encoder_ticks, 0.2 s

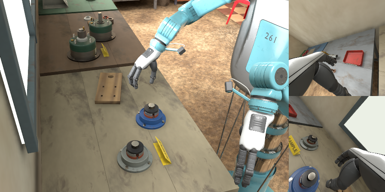R joints -5 55 -9 126 27 -65 40, 402 -337 164, 5 0 -100, 100 -4 5, 58, tips 15 10 125, 21 83 125, 4 83 126. L joints 27 3 -27 113 -21 -114 50, 464 166 221, 0 0 -100, -81 -59 0, 96, tips 15 12 123, 21 -106 124, 4 -106 125. Torso joints 416. Base. Camera 958 412 760, -49 -65 -58, -81 58 3
1995,2670,1946,3483,2352,1304,2507,58,15,10,125,21,83,125,4,83,126,2355,2080,1738,3337,1806,753,2619,96,15,12,123,21,-106,124,4,-106,125,416,0,0,2048

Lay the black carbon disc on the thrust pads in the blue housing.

1998,2702,1975,3476,2402,1308,2495,87,15,-5,124,21,98,125,4,98,126,2355,2080,1738,3337,1806,753,2619,96,15,12,123,21,-106,124,4,-106,125,416,0,0,2048
